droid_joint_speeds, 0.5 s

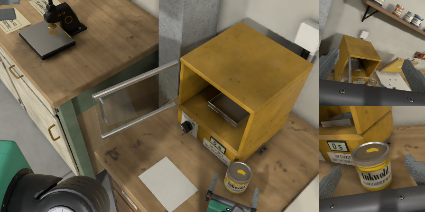R joints -50 23 34 115 -125 -3 -14, 333 -606 73, 93 -32 -16, -33 -95 -1, 110. L joints 66 16 -32 131 -119 66 43, 445 -59 585, 34 -94 -7, -89 -35 30, 110. Torso joints 763. Camera -135 -410 983, 64 5 -77, 7 -100 0

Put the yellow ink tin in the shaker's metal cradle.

[0.21, 0.12, -0.17, -0.25, -0.01, -0.15, -0.03, 0.00, 0.00, 0.00, 0.00, 0.00, 0.00, 0.00, 0.00, 0.00, 0.000]
